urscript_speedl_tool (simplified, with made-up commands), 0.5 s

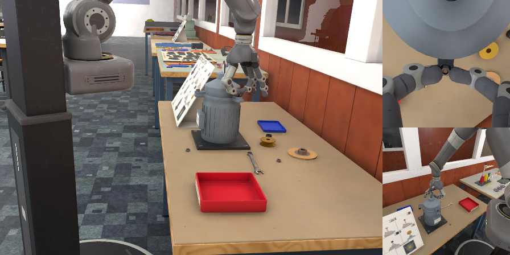R 182 280 1284, 0 100 0, 81 0 58, 8, tips 0 -17 158, 30 102 173, 0 14 160, -30 101 174. Base. Camera 488, 1 31 95, 100 -4 0

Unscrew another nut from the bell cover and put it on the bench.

speedl(in_tool([-0.002, 0.000, -0.001, 0.00, 0.00, 0.07]), a=5)
rq_move(255)
set_thumb([0.000, 0.009, -0.004])
set_index([0.000, -0.005, 0.004])
set_middle([0.000, -0.013, -0.005])
set_ring([0.000, -0.005, 0.004])
set_base([0.000, 0.000, 0.000])
